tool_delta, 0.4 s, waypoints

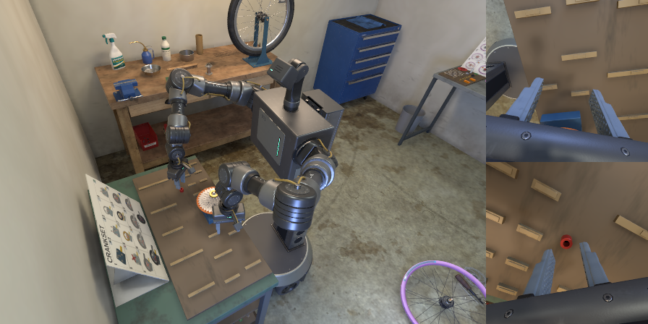R -252 987 905, 0 100 0, -34 0 -94, 35. L -16 900 603, 0 100 0, -99 0 -17, 63. Base. Camera 1905, 3 68 73, 100 -4 0

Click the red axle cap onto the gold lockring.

R500499538500500500500 L500500500500500500499 B500500500
